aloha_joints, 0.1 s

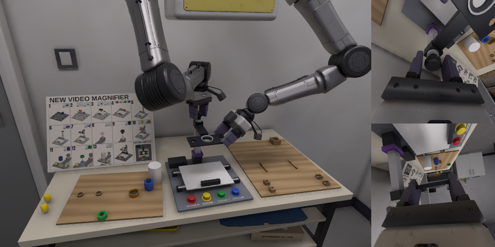R joints -29 38 -63 113 13 -26 -34, -22 -39 194, 2 71 -71, -100 3 1, 63. L joints -37 -1 -40 122 -24 -92 59, 100 18 246, 0 0 -100, -45 89 0, 43. Torso joints 650. Base. Camera -713 288 584, 88 -24 -41, -25 -97 1
[-0.652, -0.023, -0.706, 2.123, -0.421, -1.601, 1.037, 0.45, -0.514, 0.656, -1.099, 1.967, 0.227, -0.459, -0.587, 0.67, 0.650, 0.000, 0.000, 0.000]

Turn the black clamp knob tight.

[-0.683, -0.058, -0.679, 2.121, -0.456, -1.575, 1.125, 0.28, -0.515, 0.658, -1.100, 1.967, 0.225, -0.450, -0.590, 0.60, 0.650, 0.000, 0.000, 0.000]
